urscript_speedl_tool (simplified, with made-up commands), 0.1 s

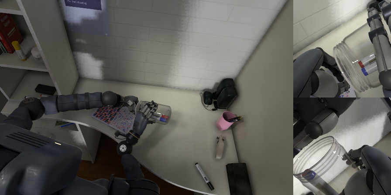R 101 801 522, 78 18 60, -14 -88 45, 93, tips 14 -9 124, 21 101 126, 4 96 125, -13 95 122, -27 95 107. L 22 872 566, 37 91 -20, -45 -1 -89, 3, tips 15 -38 124, 24 -56 125, 6 -56 125, -10 -41 66, -21 -39 60. Camera 957, 7 79 61, 100 -9 0

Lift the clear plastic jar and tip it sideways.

right: speedl(in_tool([0.014, 0.041, -0.019, -0.19, -0.19, -0.41]), a=5)
right: rq_move(47)
right: set_thumb([0.000, 0.000, 0.000])
right: set_index([0.000, 0.000, 0.000])
right: set_middle([0.000, 0.000, 0.000])
right: set_ring([0.000, 0.000, 0.000])
right: set_little([0.000, 0.000, 0.000])
left: speedl(in_tool([0.007, -0.002, 0.018, -0.01, 0.54, -0.01]), a=5)
left: rq_move(247)
left: set_thumb([0.000, 0.000, 0.000])
left: set_index([0.000, 0.000, 0.000])
left: set_middle([0.000, 0.000, 0.000])
left: set_ring([0.000, 0.000, 0.000])
left: set_little([0.000, 0.000, 0.000])
